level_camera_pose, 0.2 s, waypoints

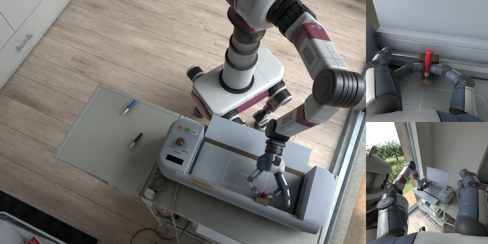R -7 595 907, 35 7 -94, -94 3 -35, 126, tips 0 -75 145, 23 74 147, 0 74 147, -23 74 147. L 241 1096 229, -27 23 -93, -96 0 28, 9, tips 0 16 129, 23 -77 145, 0 -11 132, -23 -88 141. Camera 2092, -3 91 42, 100 3 0
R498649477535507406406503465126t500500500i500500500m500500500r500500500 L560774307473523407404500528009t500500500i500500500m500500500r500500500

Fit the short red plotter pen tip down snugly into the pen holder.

L560777307473523407404500528000t500494496m500513492r500499500
